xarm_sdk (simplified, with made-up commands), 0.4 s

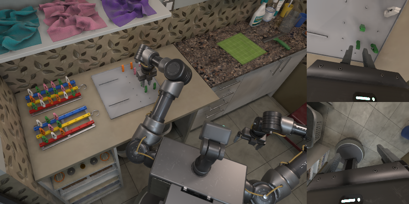R 387 -244 882, 0 0 -100, 0 -100 0, 110. L 527 402 941, 0 0 -100, 74 -68 0, 30. Base. Camera -297 114 1977, 56 16 -81, 34 -94 6
right.set_servo_cartesian([386.6, -243.8, 881.9, -180.0, 0.0, 0.0])
right.set_gripper_position(850)
left.set_servo_cartesian([526.9, 402.3, 940.9, -179.8, -0.2, 47.4])
left.set_gripper_position(232)
base.move(0.0, 0.0, 0.0)

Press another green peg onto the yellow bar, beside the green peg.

right.set_servo_cartesian([386.5, -243.7, 881.8, -180.0, 0.0, 0.0])
left.set_servo_cartesian([527.6, 403.4, 894.8, -179.9, -0.2, 47.4])
